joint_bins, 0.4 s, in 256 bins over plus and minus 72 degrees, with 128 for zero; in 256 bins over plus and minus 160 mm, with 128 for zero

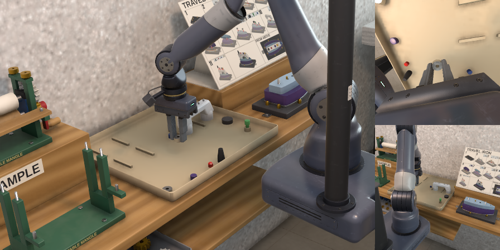R joints -29 33 96 0 51 -74, 425 201 72, 0 0 -100, 98 22 0, 23. Torso joints 512. Base. Camera -758 1189 850, 68 -59 -44, -68 -73 -8

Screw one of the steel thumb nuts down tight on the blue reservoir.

151 117 139 128 128 96 31 128 128 128 128
